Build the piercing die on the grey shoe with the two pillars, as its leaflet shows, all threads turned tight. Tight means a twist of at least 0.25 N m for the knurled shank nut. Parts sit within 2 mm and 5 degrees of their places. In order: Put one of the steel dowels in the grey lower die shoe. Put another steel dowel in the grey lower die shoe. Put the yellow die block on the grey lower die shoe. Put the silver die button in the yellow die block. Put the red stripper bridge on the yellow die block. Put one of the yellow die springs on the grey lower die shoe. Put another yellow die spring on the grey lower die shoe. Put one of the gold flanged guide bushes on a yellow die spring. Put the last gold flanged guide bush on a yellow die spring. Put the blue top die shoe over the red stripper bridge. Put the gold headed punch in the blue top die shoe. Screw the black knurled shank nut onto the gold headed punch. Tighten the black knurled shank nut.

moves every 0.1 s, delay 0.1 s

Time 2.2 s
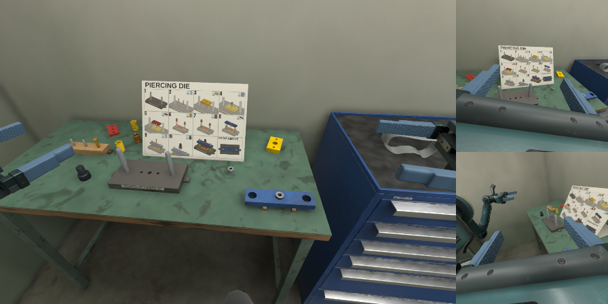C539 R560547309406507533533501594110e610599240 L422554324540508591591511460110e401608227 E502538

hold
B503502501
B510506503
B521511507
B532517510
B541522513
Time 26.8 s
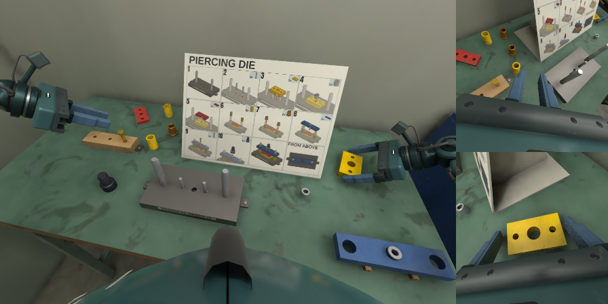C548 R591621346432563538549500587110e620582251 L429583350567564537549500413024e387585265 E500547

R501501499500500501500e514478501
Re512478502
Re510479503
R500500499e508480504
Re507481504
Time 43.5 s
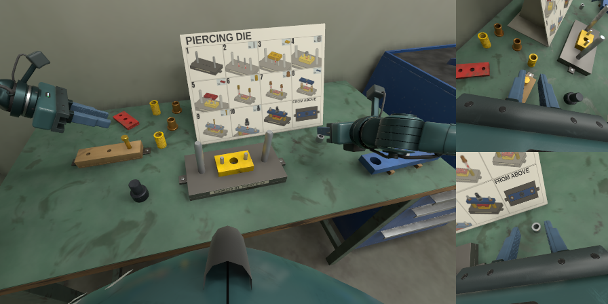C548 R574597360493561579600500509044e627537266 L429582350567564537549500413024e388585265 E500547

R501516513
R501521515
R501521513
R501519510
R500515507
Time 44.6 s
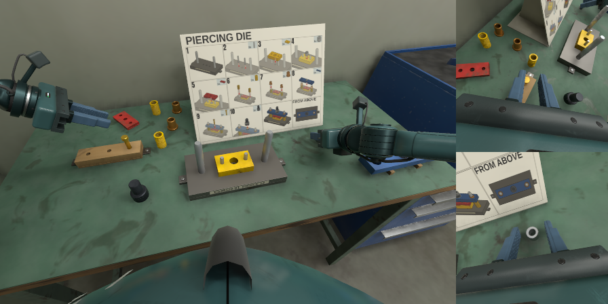C548 R574608367493561579600500509044e623542273 L429582350567564537549500413024e388585265 E500547

R500500500500501500460
R499500500500500500460
R500500499500500500467
hold
R500500500
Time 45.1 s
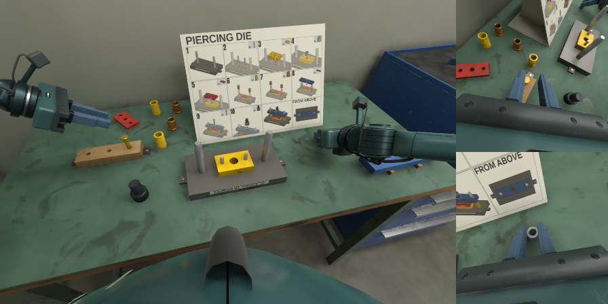C548 R574608367493561579600500508021e623542273 L429582350567564537549500413024e388585265 E500547

R499499500500499500500
R495489500500498500500
R490478498500497500500
R477470496500496500500
R465468493500496500500
R455468491500496500500
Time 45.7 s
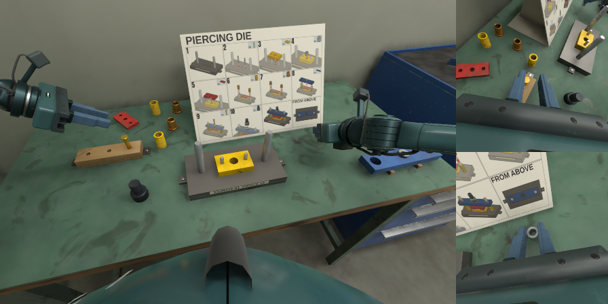C548 R567599366489561578599500513021e622538274 L429582350567564537549500413024e387585265 E500547

R452470489500496500500e486485518
R451472486500495500500e484484519
R450475484500495500500e482486520
R449478482500495500500e478488522
R449481480500495500500e475488523
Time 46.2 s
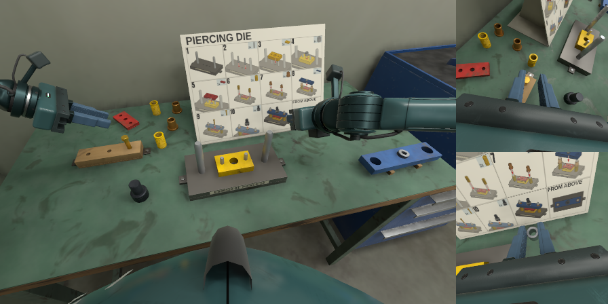C548 R542585359483561577598500521021e614531285 L429583350567564537549500413024e387585265 E500547

R449486477500495500500
R450492474500495500500
R452502471500495500500e469500524
R456510470500495500500e467503523
R465521473500495500500e472511519
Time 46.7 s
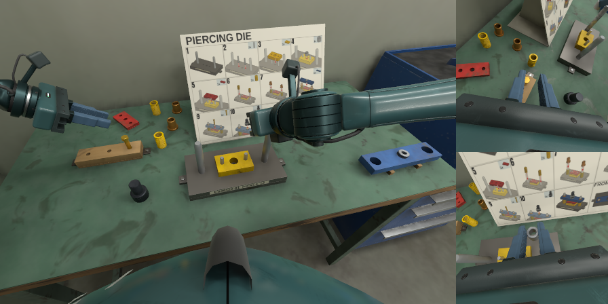C548 R515581346477561575595499530021e599529297 L429583350567564537549500413024e388585265 E500547

R476529478499495501500e480518513
R487529486499496501500
R494523493500497500500
R498514497
R500505499
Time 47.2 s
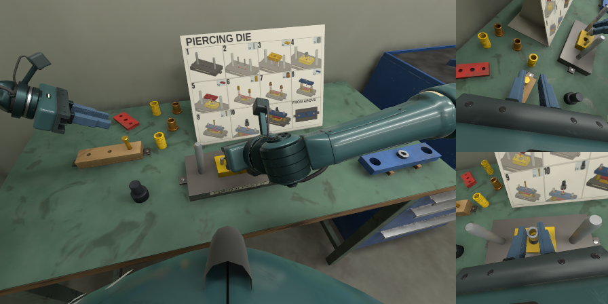C548 R506594338472562573593500536021e593538301 L429583350567564537549500413024e388585264 E500547

hold
hold
R500500500
R499502500498500499500
R498505500496500498500
R498506500495500497500
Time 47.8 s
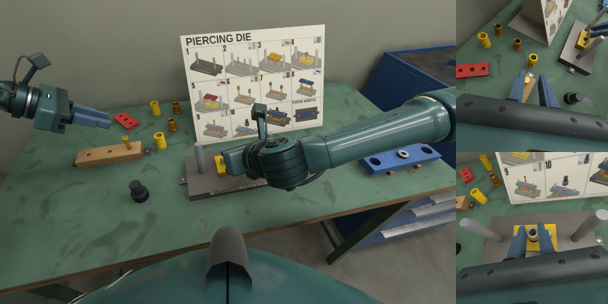C548 R505596338472564572593500536021e592537302 L429583350567564537549500413024e388585264 E500547

R498506500494500497500
R499505501494500497500
R500504501495500498500
R500503501497500499500
hold
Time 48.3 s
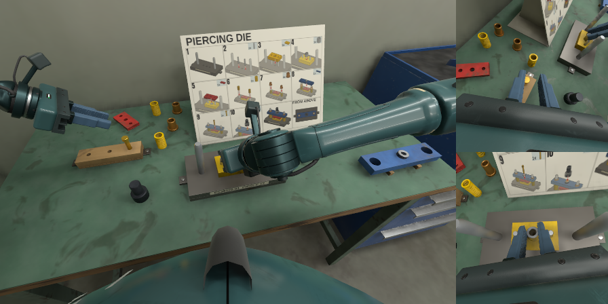C548 R505598339475571565593499536021e590536303 L429583350567564537549500413024e388585264 E500547

R500502500501500500500
R500503500503500501500
R500504499505500502500
R500505499506500503500
R500500501498500499500
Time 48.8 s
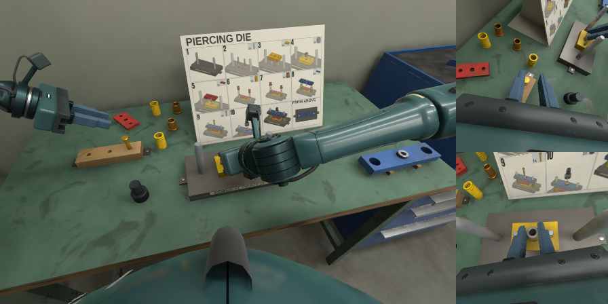C548 R505598339474567570593498536021e590538303 L429583350567564537549500413024e388585265 E500547

hold
hold
hold
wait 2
R500498500
R500497500
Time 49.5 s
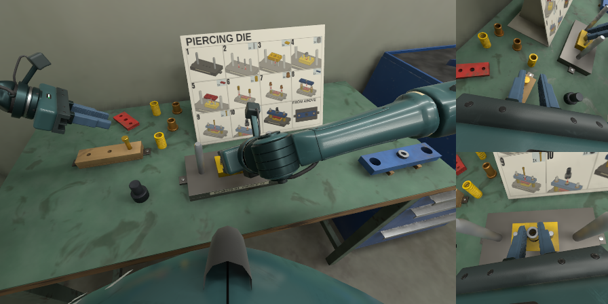C548 R505598339475569567593498536021e590537303 L429583350567564537549500413024e388585264 E500547

R500496500
hold
hold
hold
R500501500499500500500
R500502499497500501500
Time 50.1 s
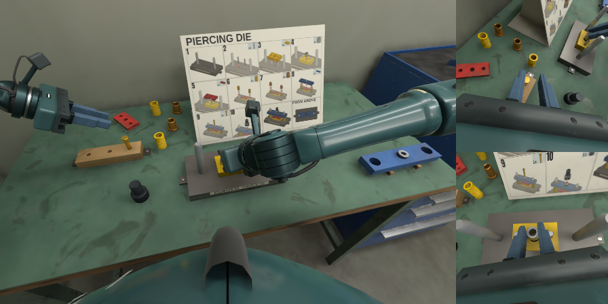C548 R505597339475570567593499536021e590537302 L429583350567564537549500413024e388585264 E500547

R500502499495500500500
R500503500494500499500
R499503500495500498500
R500503500
hold
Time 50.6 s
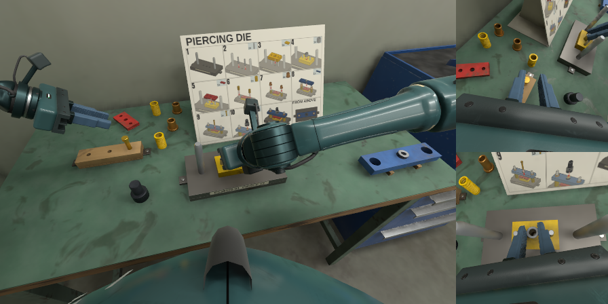C548 R505599338476575561593500536021e590536303 L429583350567564537549500413024e388585264 E500547

R500502500501500501500
R500502500503500502500
R501503499506500503500
R501503499508500503500e503509499
R500502498508500503500
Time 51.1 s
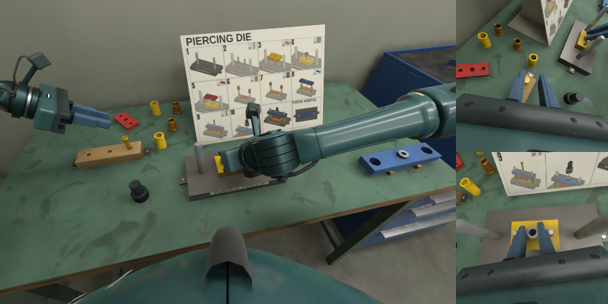C548 R505600338473569567593501536021e591539302 L429583350567564537549500413024e388585264 E500547

R500502499505500502500
R500503499
hold
R500501500
hold
hold
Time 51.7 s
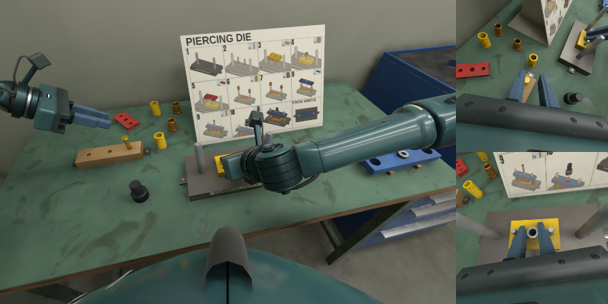C548 R505601338472566570593501536021e592541302 L429583350567564537549500413024e388585264 E500547

hold
R500500500500500500510
R501500499500499500507 L499501502500500500540
R504496494499496499500 L495505511500497500540
R510492489499493497500 L490510522501494499540
R520488486498489495500e525476485 L485515533501492499540
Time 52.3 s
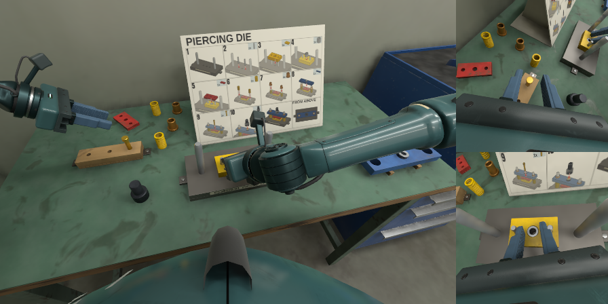C548 R507599336469567568591500541027e595539300 L427585354566564540552500415043e388585266 E500547

R530487486497486493500e535472476 L481519541501490499540
R541487489496484492500e544471465 L478520547501488499540
R546491491496483493500e547475456 L477520548501488499540
R550493495496483493500e544482451 L476519546501488499540
R551494498497484493540e541490449 L479517541502489499500
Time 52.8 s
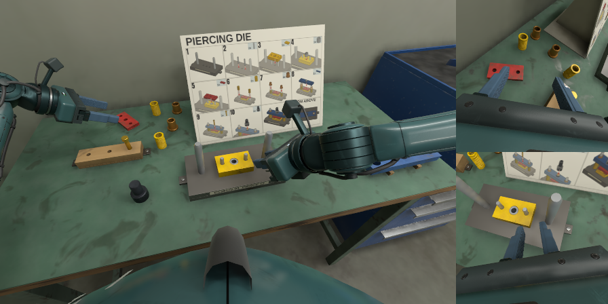C548 R528594330461575553575492566028e616526281 L416595377559562552567499426088e395583278 E500547

R552495502497484493540e533494452 L486516531502491499500
R552497504497485493540e524498458 L492515521501493500500
R551498506498485493536e521508462 L496509511
R550499506498485494500e518520467
R551500506497485494500e513524475
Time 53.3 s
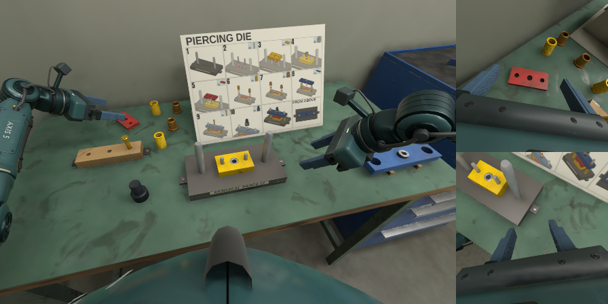C548 R552592331458582540556489582064e628526262 L413601387554560559574500433110e399582283 E500547

R553501506496484493500e508517483
R554501508497484492500 L499501500
R554501510497485493500
R554501510497485493500 L500500500
R555502511497484493500
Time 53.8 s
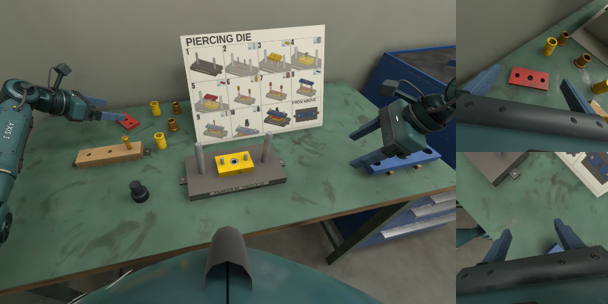C548 R583592335459589521528490596078e632534253 L412601387554560559574500433110e399582283 E500547

R554502511497484492500
R554503511497484492500e493493518
R554504512497484492500
R553504513497483492500
R545506510497484492500
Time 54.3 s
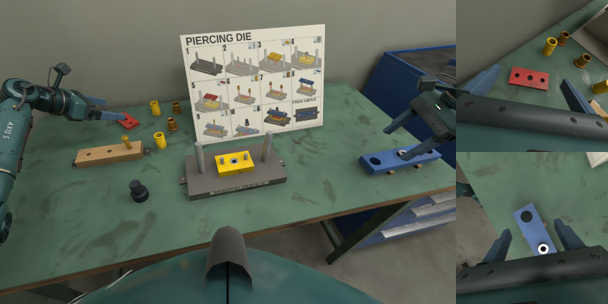C548 R611593340467594505498494600078e628532263 L413601387554560559574500433110e399582283 E500547

R536507508497485493500
R524507505497488494500
R513506503498491495500
R505504501499495497500
R502502500
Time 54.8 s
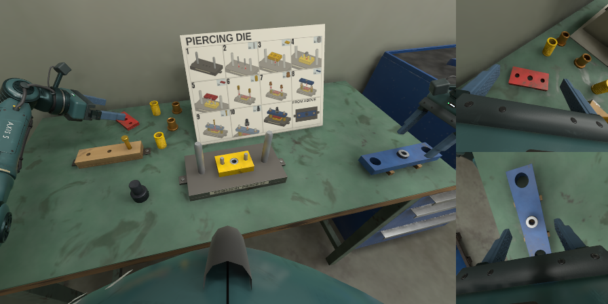C548 R622596342475597495478499598078e624532272 L413601387554560559574500433110e399582283 E500547

hold
hold
L504509504
L508519507
L510524509499500500500
L508523508
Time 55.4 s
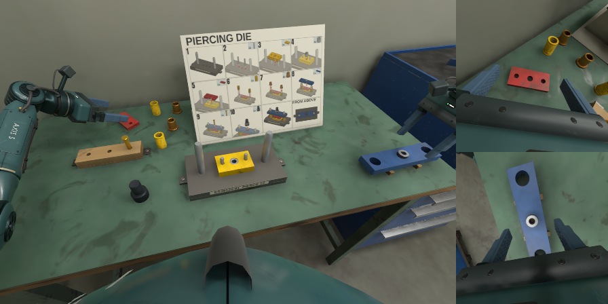C548 R622596342475597495478499598078e624532272 L415606389554560559574500433110e402583284 E500547

L506520507
L505517505
L502509503
hold
hold
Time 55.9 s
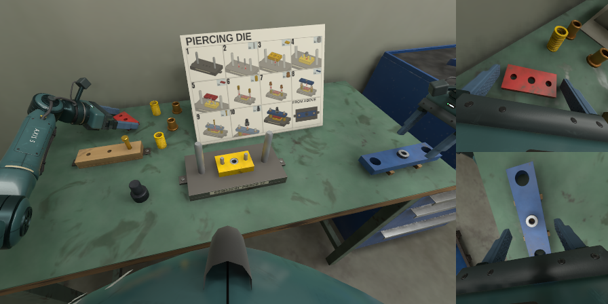C548 R622596342475597495478499598078e624532272 L417614392554561558574499433110e405583286 E500547

hold
hold
Le493495498
Le487491496
Le486489496
Le487490497
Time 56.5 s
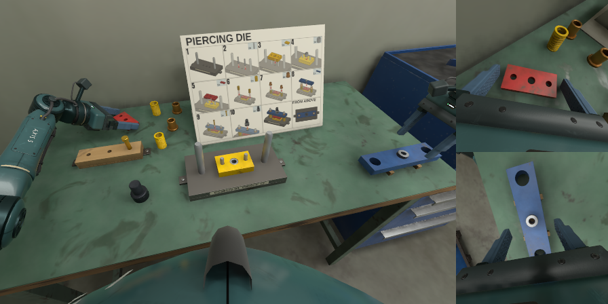C548 R622596342475597495478499598078e624532272 L417614392554561559574499433110e401580285 E500547

Le488489498
Le489489498
Le490488499
hold
hold
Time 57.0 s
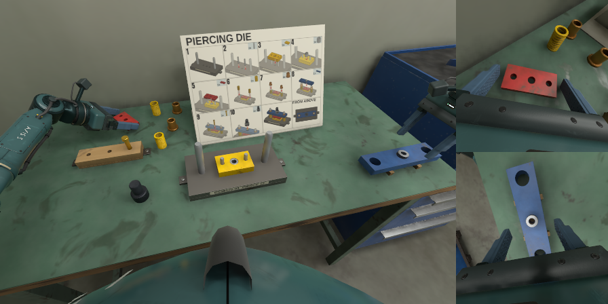C548 R622596343475597495478499598078e624532272 L417614392553561559574499433110e396575285 E500547

hold
L500500500500500500460
L501499499500499500460
L504490498500497500460
L508480497500495500460
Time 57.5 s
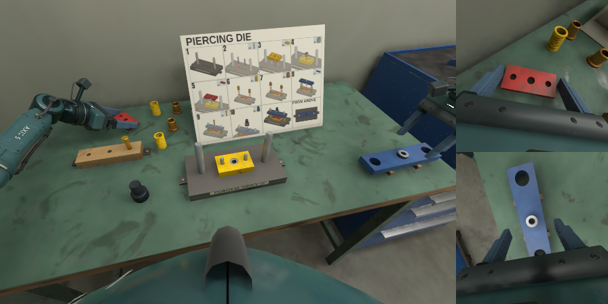C548 R622597342475597495478499598078e624532272 L418613391552561559575499434092e394575283 E500547

L521473492500492500460
L533470486500489500490
L542472480501488499490
L546474479501489499490
L549477478500490499500
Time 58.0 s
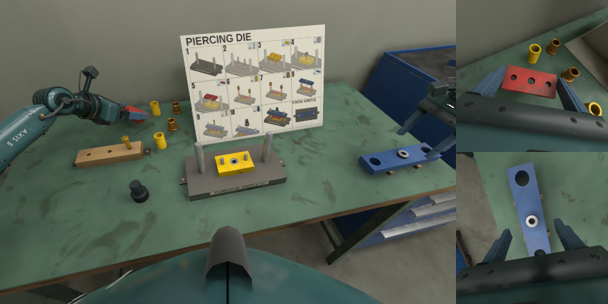C548 R622596342475597495478499598078e624532272 L434600383540561568586500449092e386572276 E500547

L550478478500490499500
L549480477500490499500
L548481476500489499500
L547482476500489499500
L547483476500490499500
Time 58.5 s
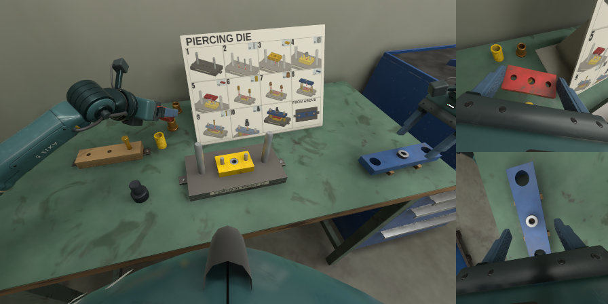C548 R622596342475597495478499598078e624532272 L459590371527561575594500467092e392577280 E500547

L547483475500490499500
L547484474501489500500
L547486473501488500500e543507527
L547489472500488500500e541497529
L547491470500488500500e540481533
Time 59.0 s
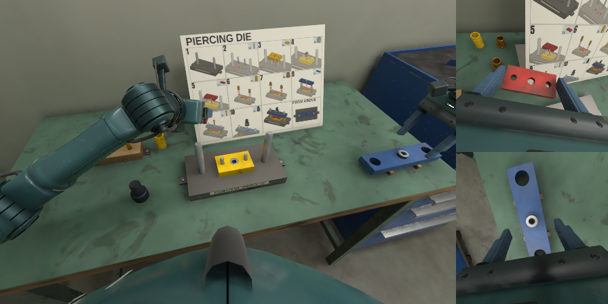C548 R622596342475597495478499598078e624532272 L483582356511561579599500487092e412580293 E500547

L545494469500488500500e541472534
L541500468500487499500e544473529
L536508468499486499500e547479522
L527518473500486500500e541487513
L518526480500488500500e531495506
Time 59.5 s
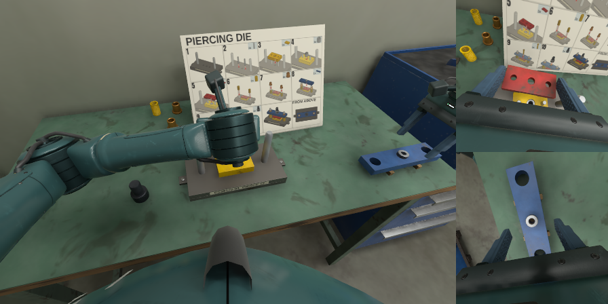C548 R622597343475597495478499598078e623532272 L503584340491560579599500511092e435569306 E500547

L509527489500492500500e517500502
L503524494499494500500e508500501
L500513498e503499500
L500504499e500499500
hold
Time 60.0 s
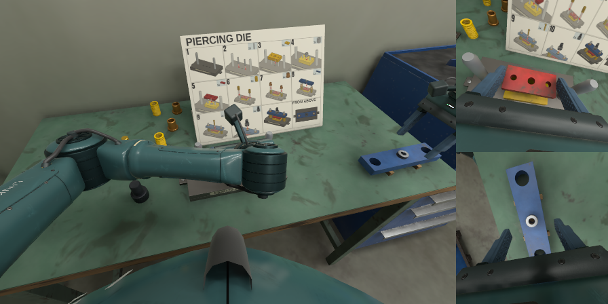C548 R622597342475597495478499598078e624532272 L505594337484561578598500520092e440569306 E500547

hold
L500499500
L500501499501500500500
L500504499e500496502
L500506499e500493503
L500505500e500493503
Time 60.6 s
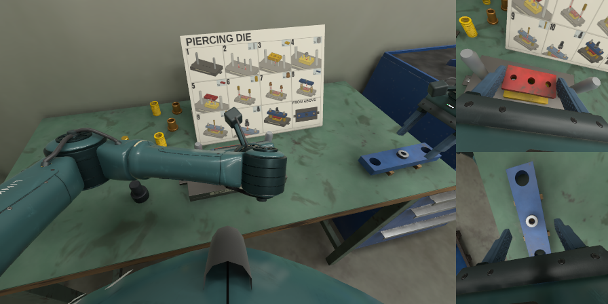C548 R622596342475597495478499598078e624532272 L505596337484560578598500520092e440567307 E500547

L500505499e501494502
L500505499e501494502
L500505500e501494502
L500505500e500494502
L500505500e501494502
